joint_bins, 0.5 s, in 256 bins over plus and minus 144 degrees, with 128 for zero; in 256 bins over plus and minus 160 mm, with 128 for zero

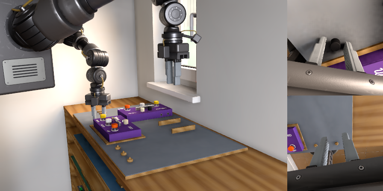R joints 128 52 -124 119 -77 18 -20, 450 -375 263, 0 0 -100, -13 -99 0, 28. L joints 89 15 -119 107 -62 -9 38, 448 129 28, 0 0 -100, 62 -79 0, 36. Torso joints 760. Base. Camera -218 -1070 420, 60 77 -21, 78 -62 -4

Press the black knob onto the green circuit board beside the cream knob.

128 128 128 128 128 128 128 65 128 128 128 128 128 128 128 0 128 128 128 128
